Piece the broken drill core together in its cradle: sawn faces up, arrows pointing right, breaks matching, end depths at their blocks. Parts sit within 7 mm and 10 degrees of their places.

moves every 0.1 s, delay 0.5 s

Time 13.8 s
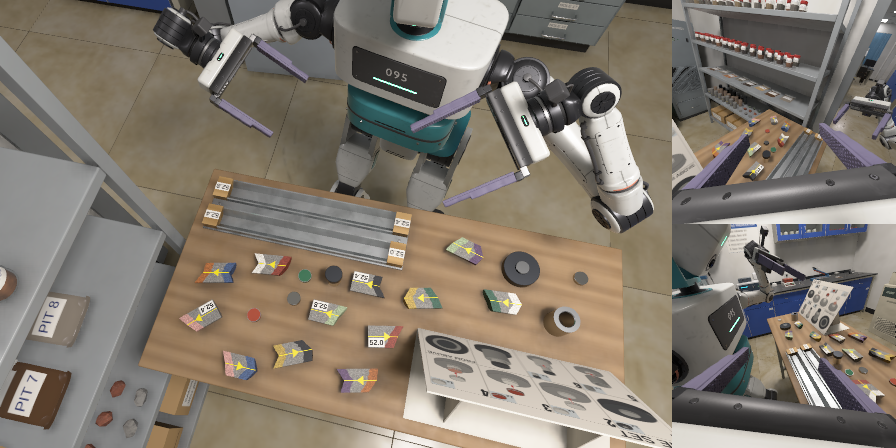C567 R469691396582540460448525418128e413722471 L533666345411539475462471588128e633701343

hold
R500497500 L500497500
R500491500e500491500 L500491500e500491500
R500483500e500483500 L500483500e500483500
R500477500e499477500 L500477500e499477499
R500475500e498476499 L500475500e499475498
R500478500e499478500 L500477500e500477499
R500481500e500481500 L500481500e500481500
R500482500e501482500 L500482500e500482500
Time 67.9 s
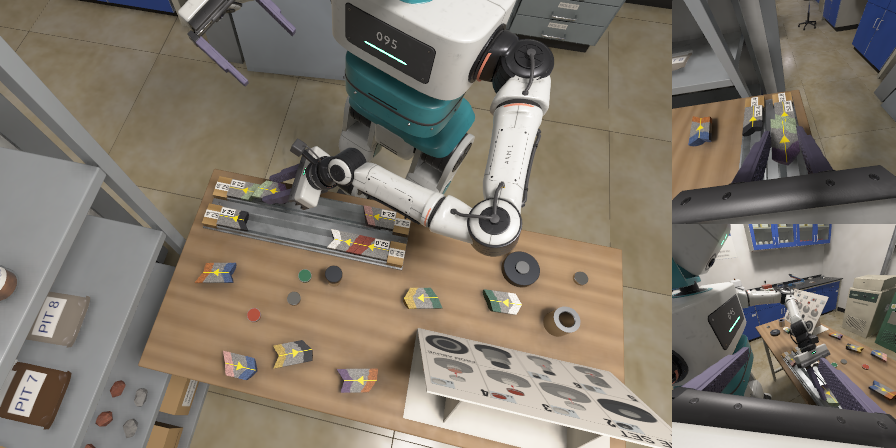C567 R461672411573540444433525430128e421703495 L451741374431570517523499597047e562679322

hold
L501508500
L500516499
L499518500
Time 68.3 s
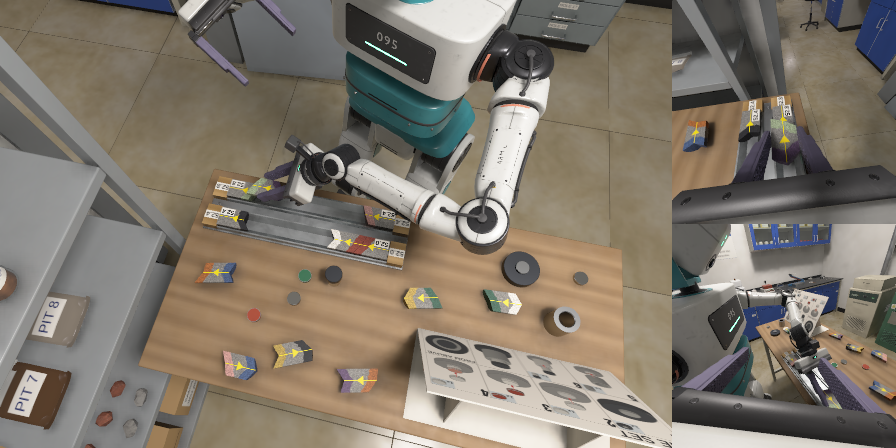C567 R461672411573540444433525430128e421703495 L449742375430570516522500598047e558681324

L498517501
L498512501
L499507501500500500521
hold
hold
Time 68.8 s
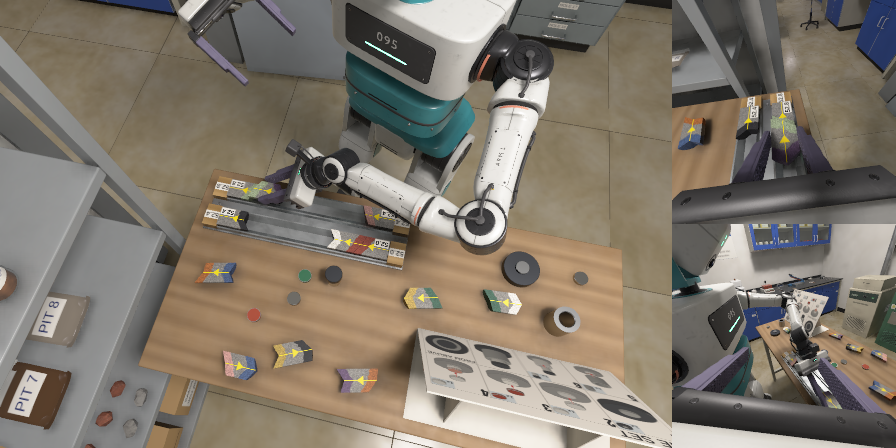C567 R461672411573540444433525430128e421703495 L449746375430569516522500598047e558684325

hold
hold
hold
hold
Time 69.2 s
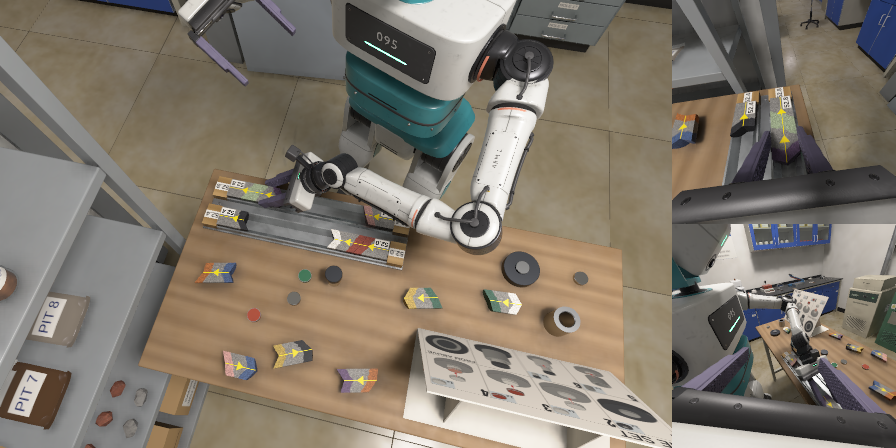C567 R461672411573540444433525430128e421703495 L448751376430569515522500598047e558688326

hold
L500492500
L502482501501501500500e499485497
L509474504501505501500
L517471509500510501500
L523469512500514502500
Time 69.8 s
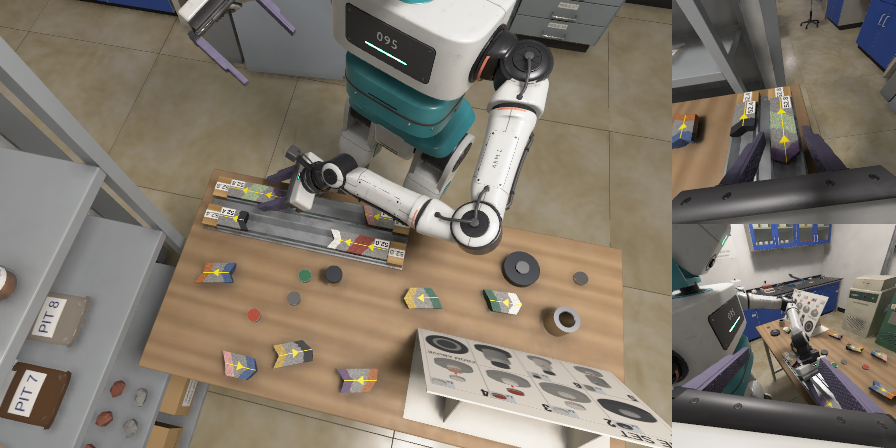C567 R461672411573540444433525430128e421703495 L448751376430570515522500598068e558688326

L527468514501516502500
L529472514502517502500e522464492
L530479513502516502500
L527489510501514502500
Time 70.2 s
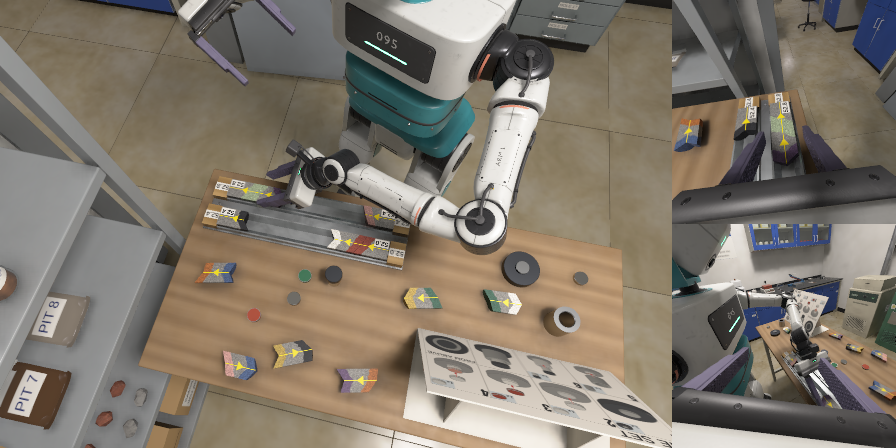C567 R461672411573540444433525430128e421703495 L450744377430569518525499597068e559682324

L522497508501511502500
L512500505501506501500
hold
L500501501
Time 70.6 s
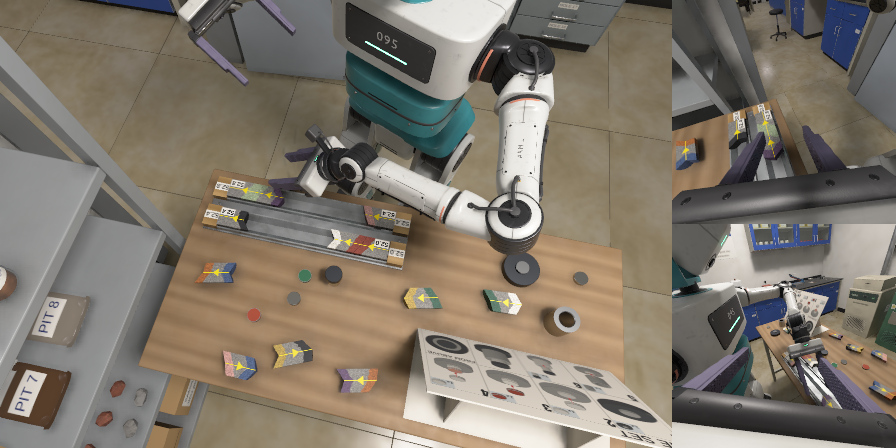C567 R461672411573540444433525430128e421703495 L461731382434567535546500589068e568668320

hold
B500500501
B501500506
B503500516
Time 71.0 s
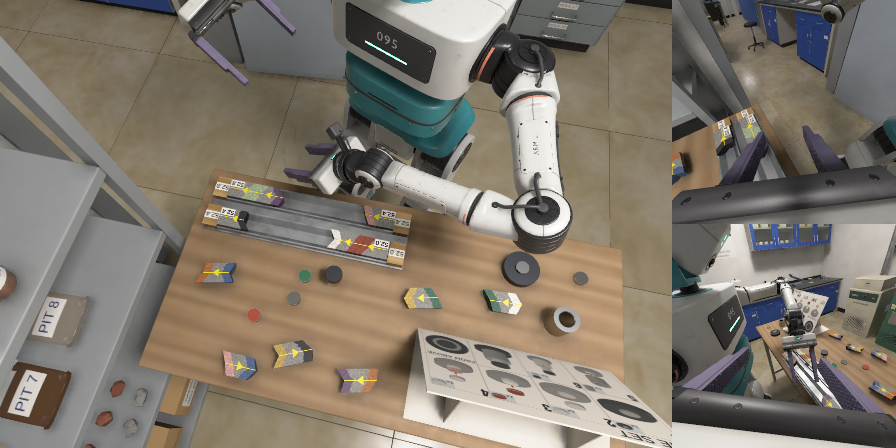C567 R461672411573540444433525430128e421703495 L471728386438564546559500580068e576665319

B506500528
B509500539
L500500499 B511501548
R500500499 B512501557
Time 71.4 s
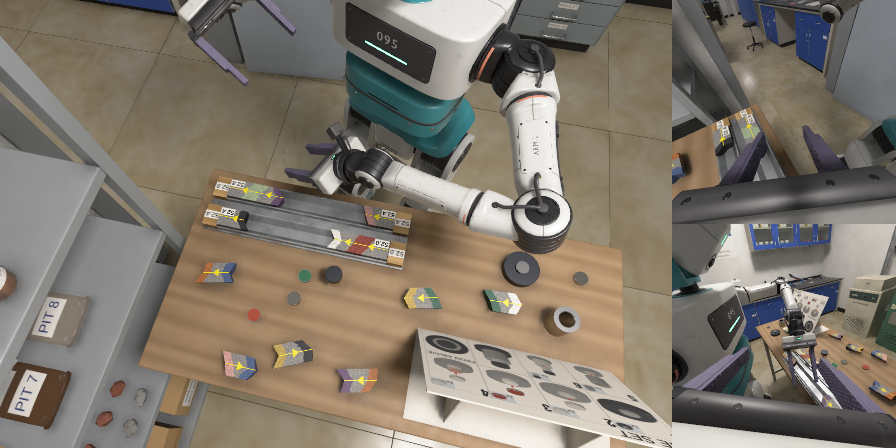C567 R461672411573540445433525430128e421703495 L471728386438564546560500580068e576666319

R501500499 L501500499 B513501564
B514501570
B516501574
B516501576
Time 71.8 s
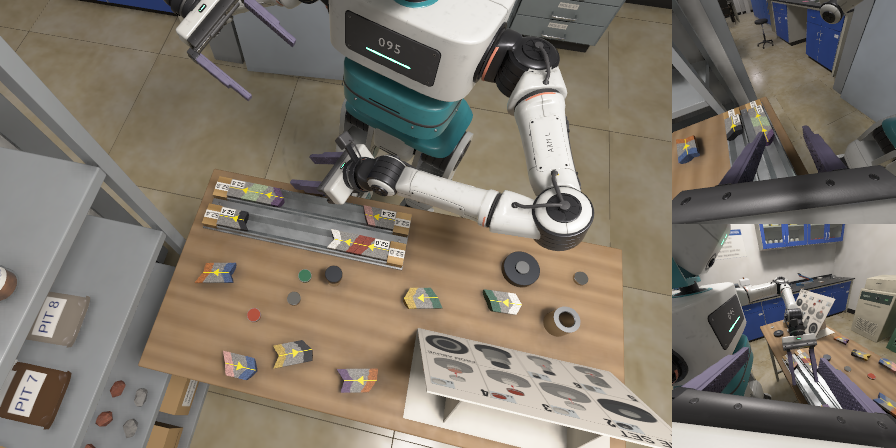C567 R463672401578540452440524424128e416703484 L475728377434564539551500586068e584666321

B516501575
B515501574
B515501571
B514501566
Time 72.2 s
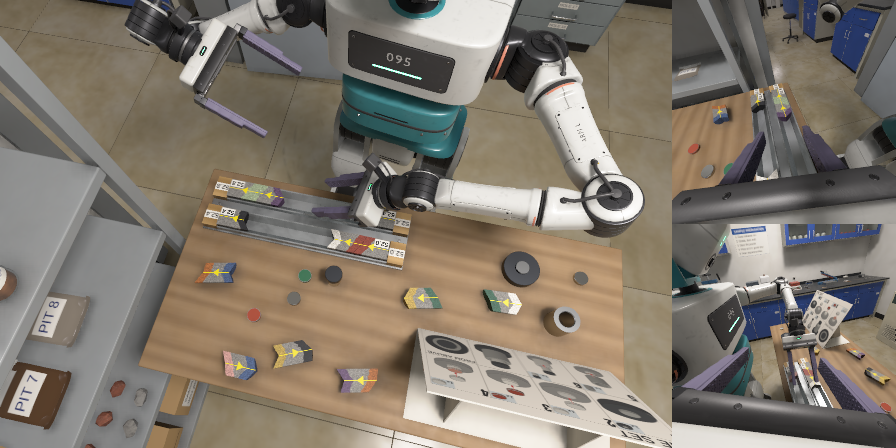C567 R470672381586540469457525413128e408703454 L487728359428564525533500594068e604666326

B513501559
B511500551
B508500542
B506500532
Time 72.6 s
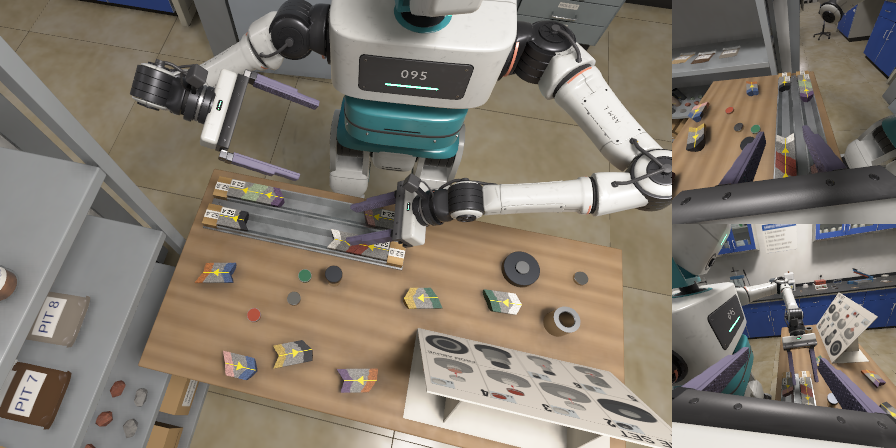C567 R483672360591540490479525405128e405703416 L504728343424564508510500599068e626666338

B504500521
L499500500 B502500509
R499500500
hold
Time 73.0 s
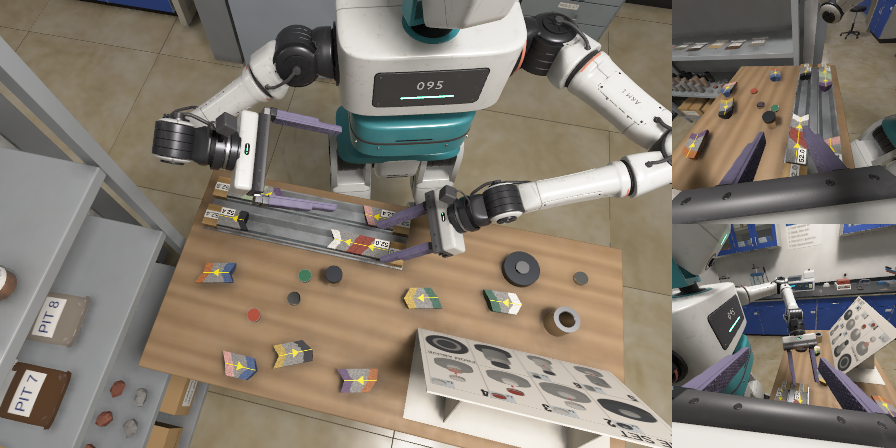C567 R496672346591540506495525403128e410703386 L519728334423564494493500600068e641666351

hold
R500500500 L500500500
hold
hold
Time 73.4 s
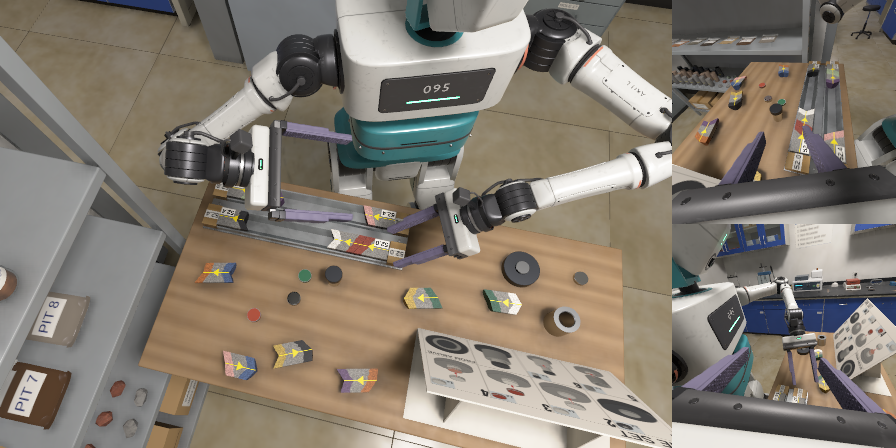C567 R500672343591540511500525403128e413703376 L524728331424564490487500599068e646666356

R500505489499506501460 L516496502
R501510478499512503460 L533493503
R501513473499516504460 L543492505
R500515470498518505500 L547494506
R498517469498518505500 L548495506
R497518469499518505500 L549496506
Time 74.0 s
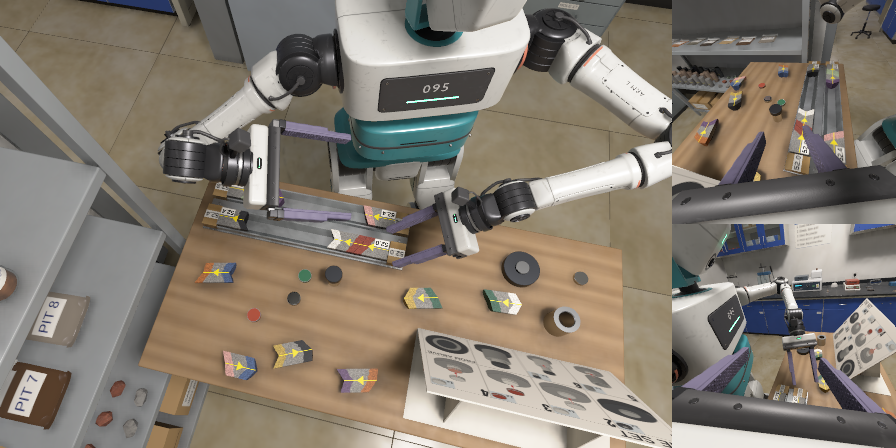C567 R500672343591540510500525403128e413703376 L524728332424564490487500599068e645666356

R495518470500519505500 L550498505
R494518471500519505460 L550499506
R494517472500519505479 L549501506
R493518473500518505500 L549502505
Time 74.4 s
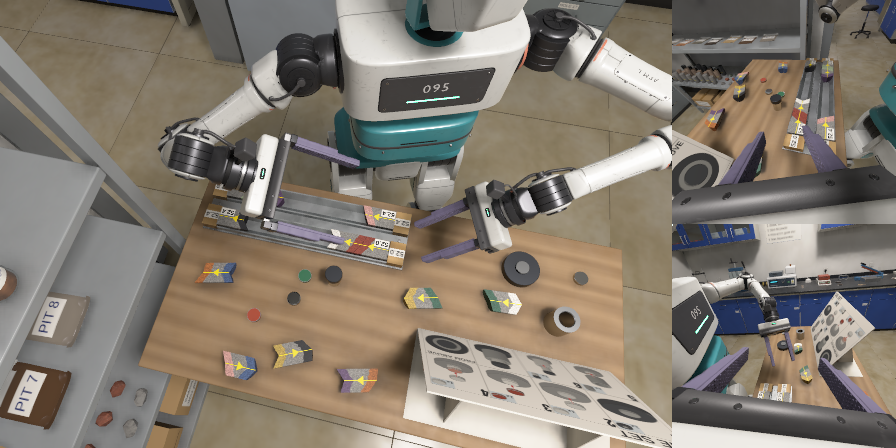C567 R500677332589545489477522405128e412703380 L541725334424564490487500599068e660667371

R492518474501518504500 L550504505
R491518475502519504500 L549505505
R490518476502519504500 L548506505
R489518477501519504500 L546507505
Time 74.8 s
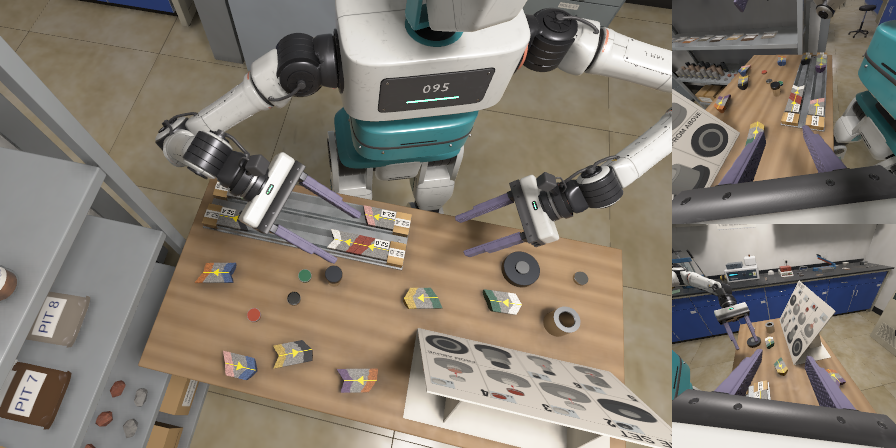C567 R498685318578551465450519415069e410703383 L563723337424564490487500599068e670669393

R489518479502519504500e500491487 L539507504
R489518480503518504500 L530507503
R488518481503518503500 L517505502
R487518482503519503500 L505502501
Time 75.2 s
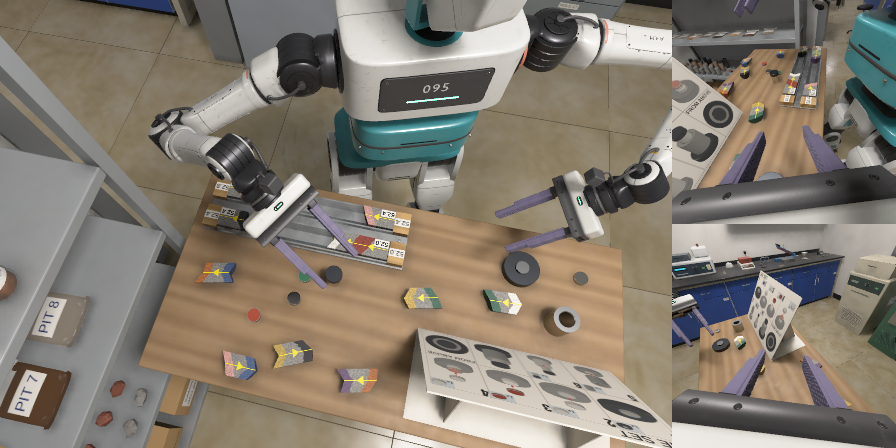C567 R495693306562557446427516433068e407698384 L585725339424564490487500599068e674669410

R487517484503519503500
R488517485503519503500
R489517487503519502500
R489516488503519502500
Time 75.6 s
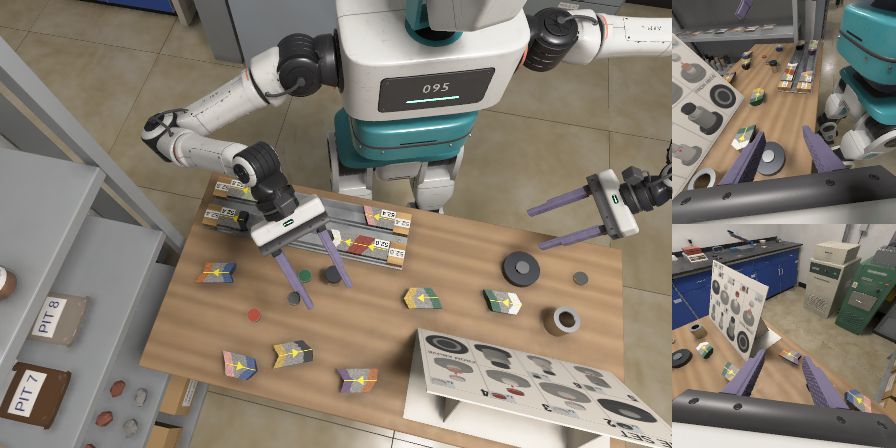C567 R491701297541562433411513457068e407694379 L603728342424564490487500599068e674668419

R488516489504518502500
R489516491504518501500e515500480
R489516492504519501500e509491480
R490516493504519501500e510490479
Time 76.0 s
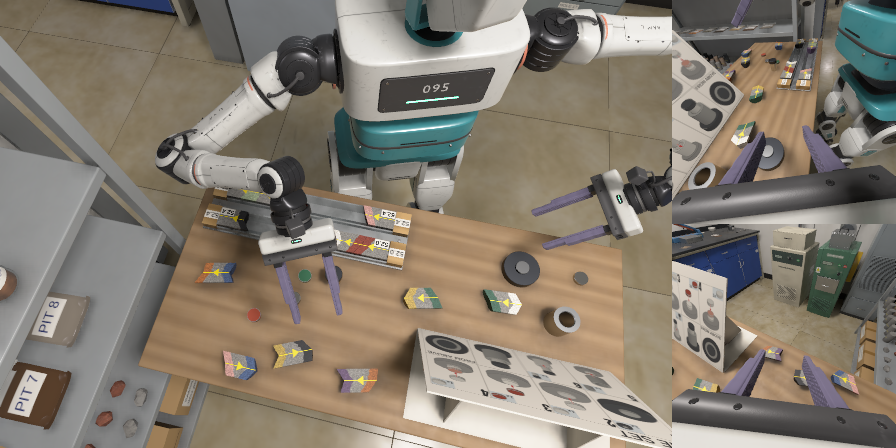C567 R485709289518566427402510485068e415701369 L604728342424564491488500599068e674668419

R491516494504518500500e511490480
R491515495504518500500e511490482
R491515496504518500500e513490482
R492515496504518499500e512490483
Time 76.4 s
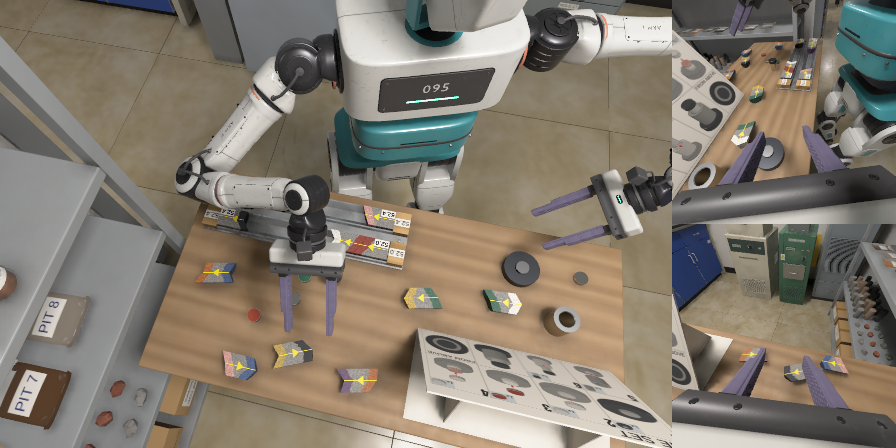C567 R480716284496571429401508514068e423705360 L604728342424564491488500599068e674668419

R494515497504518498500e512489484
R494514498504519498500e513489484
R495514499503519499500e512489485
R496514499503518498500e512489486
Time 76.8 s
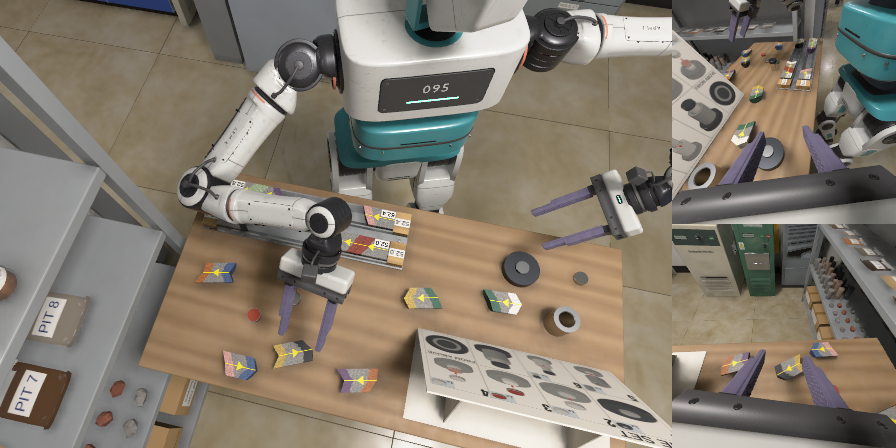C567 R476723281475574438409505542068e428700351 L604728342424564490488500599068e674668419

R497514499503518498500e512489487
R498514499503518498500e513490488
R498514500503518497500e513490489
R499514500502518497500e512490490
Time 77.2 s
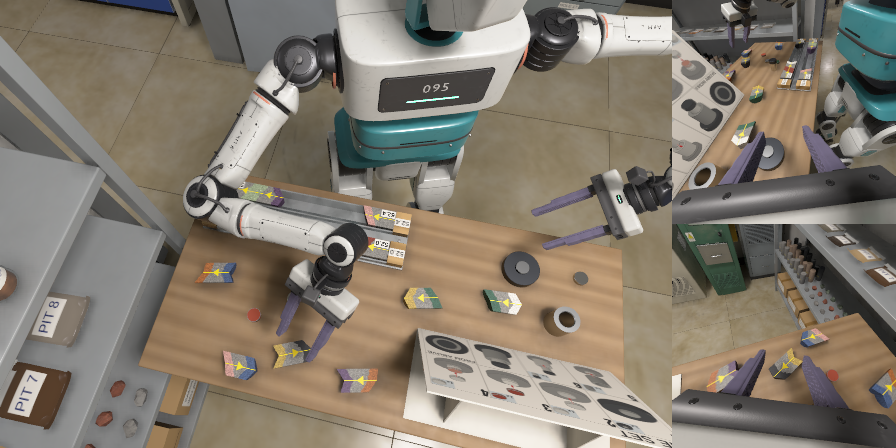C567 R473730280461578452426503567068e434696344 L604728342424564490488500599068e674668419

R501513500502516497500e512493491
R501512500502514497500e510492492
R501510500501512498500e508493494
R501508500500510498500e507494495
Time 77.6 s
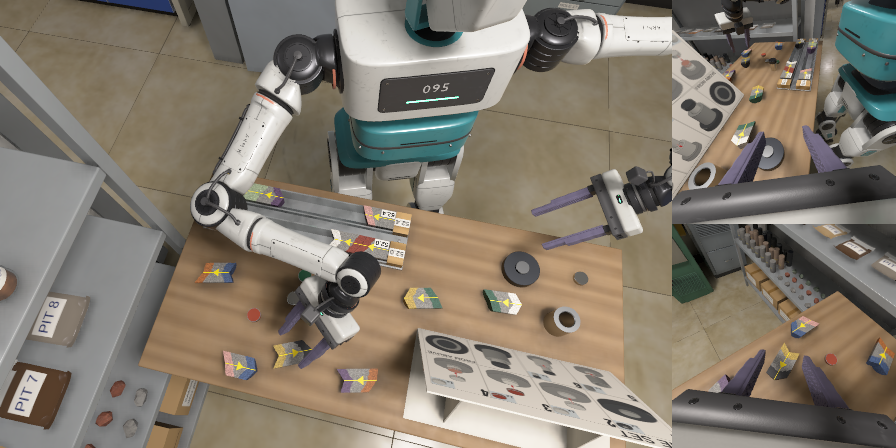C567 R471736279451581468447501585068e440691338 L604728342424564490488500599068e674668419

R501505500500506499500e504496497
hold
hold
hold
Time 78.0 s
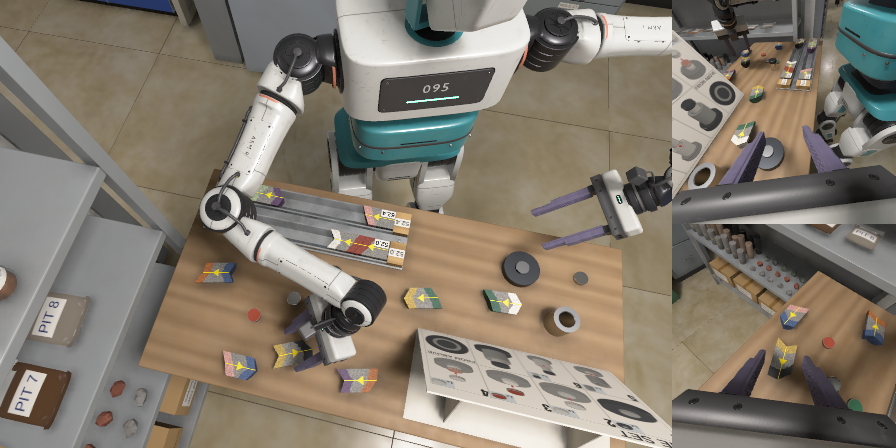C567 R471742279448584484471500596068e445687334 L604728342424564491488500599068e674668419

R497510500e497498501
R494520499e496499502
R494519499e497502502
R496514500
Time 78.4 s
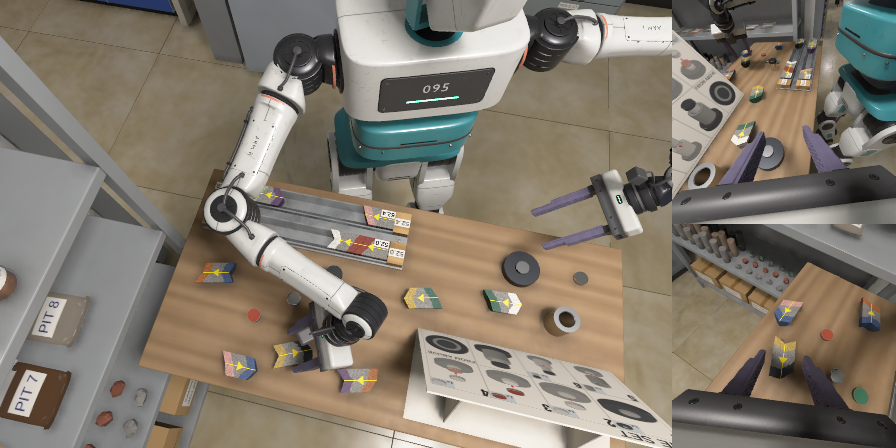C567 R471744279448585490481500598068e447685332 L604728342424564491488500599068e674668419

R499508500
R500504500
hold
hold
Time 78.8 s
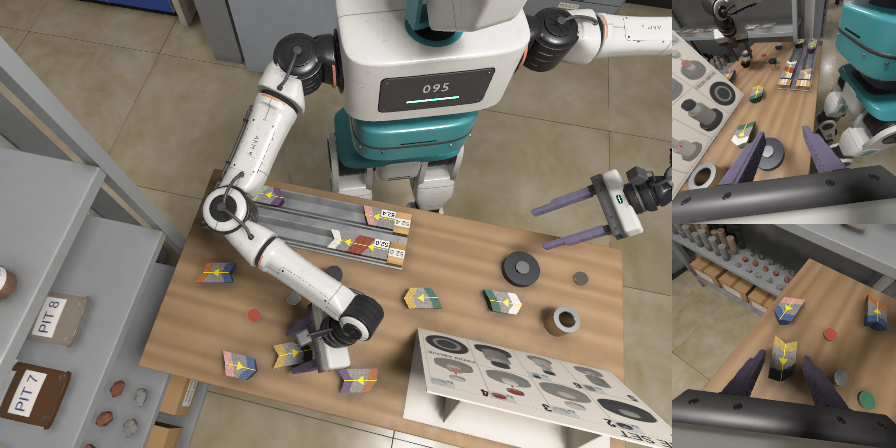C567 R470750279448585490480500598068e446685332 L604728342424564490488500599068e674668419

R500499499500500500467
hold
R500500500
hold
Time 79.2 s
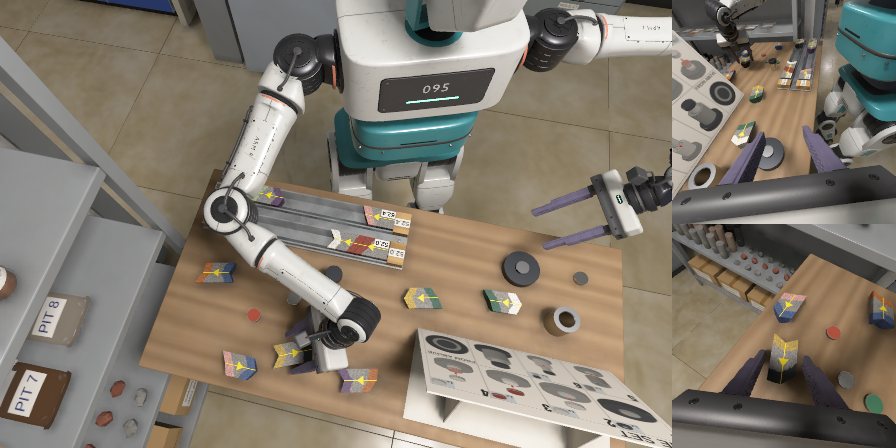C567 R469753279448585490480500598068e446686333 L604728342424564490488500599068e674668419

hold
hold
hold
hold
R500490500
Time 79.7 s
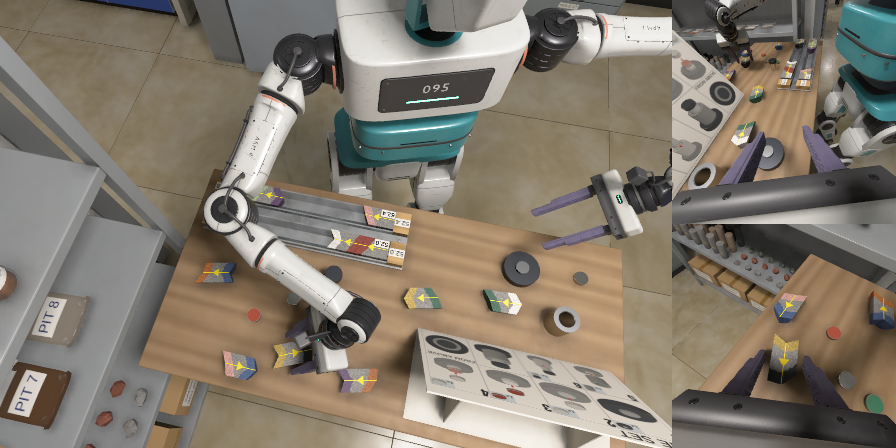C567 R469753279448585490480500598066e446686333 L604728342424564490488500599068e674668419

R502479501500499500500e497486498
R511472503500493499500e496474496
R521473506500487499500e497471496
R526480510500484499500e500474496
R527488514501483499500e500483498
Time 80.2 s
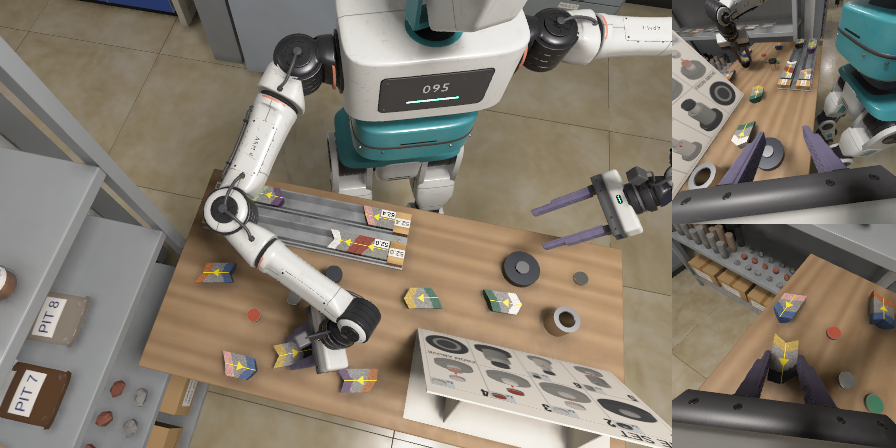C567 R469752279448585490480500598047e446686333 L604728342424564491488500599068e674668419

R525494520502482498500e494490502
R521497525503482496500
R513498531503483495500 L500500500
R503497536504483495500
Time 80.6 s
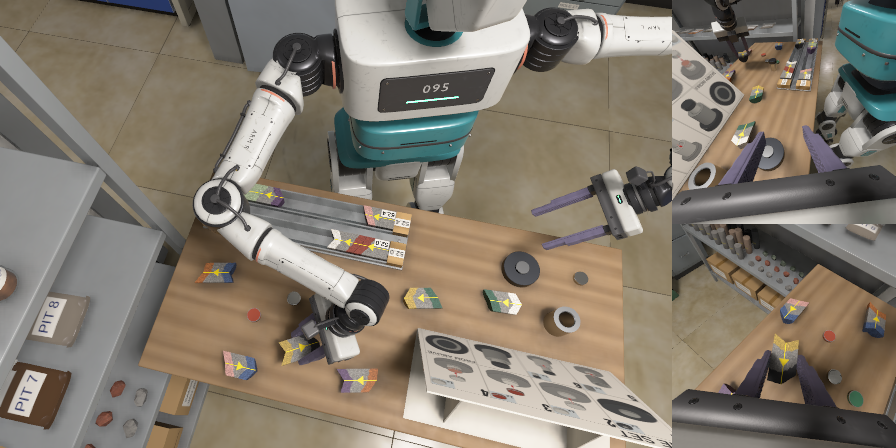C567 R475741281451585482467501594047e444677332 L604728342424564491488500599068e674668419

R488496539505484494500
R475495540506486494500
R464494536505487496500
R457493530504487497500
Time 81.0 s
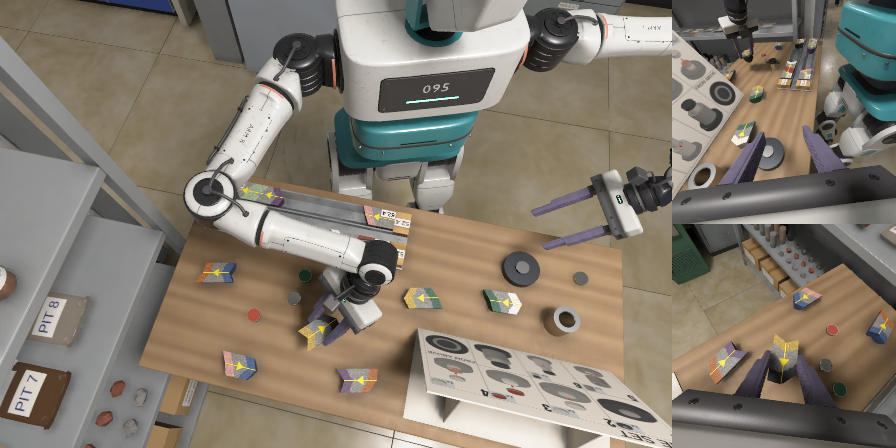C567 R485739291461588472442500582047e442672332 L604728342424564491488500599068e674668419

R453494523503487499500
R451495518502487500500
R451495514501485500500
R452496510500483501500
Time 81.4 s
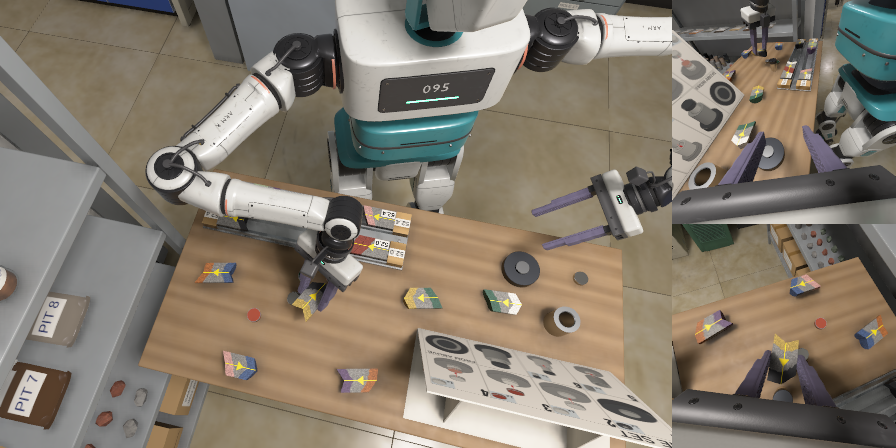C567 R478738308476593471424501565047e425671344 L604728342424564491488500599068e674668419

R457497506498483502500
R463498503497482502500
R471498501497481502500
R477498501497482501500
